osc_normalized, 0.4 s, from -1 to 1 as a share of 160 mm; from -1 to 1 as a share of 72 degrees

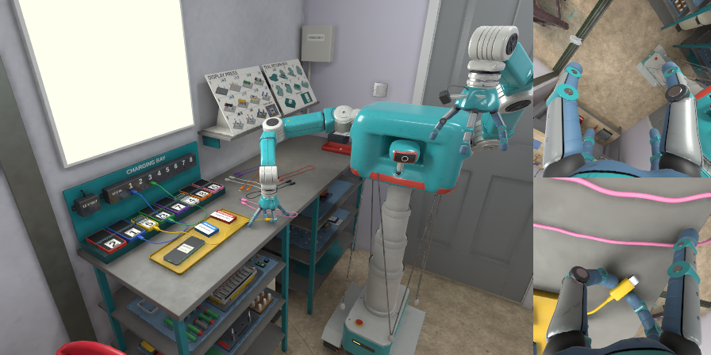R 455 -406 2, 0 0 -100, 49 87 0, 19, tips 0 -16 111, 89 0 114, 0 16 110, -90 0 113. L 538 218 488, 0 -1 -100, 0 -100 1, 126, tips 0 73 123, 73 0 123, 0 -73 123, -73 0 123. Base. Camera 1412 236 741, -75 -51 -42, -56 83 -2

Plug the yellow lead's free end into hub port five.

[-0.003, -0.005, 0.019, 0.000, 0.000, 0.000, 0.70, 0.000, 0.000, 0.000, 0.009, 0.000, -0.008, 0.000, 0.000, 0.000, 0.000, 0.000, 0.000, 0.000, 0.000, 0.000, 0.000, 0.000, 0.000, -1.00, 0.000, 0.000, 0.000, 0.000, 0.000, 0.000, 0.000, 0.000, 0.000, 0.000, 0.000, 0.000, 0.000, 0.000, 0.000]
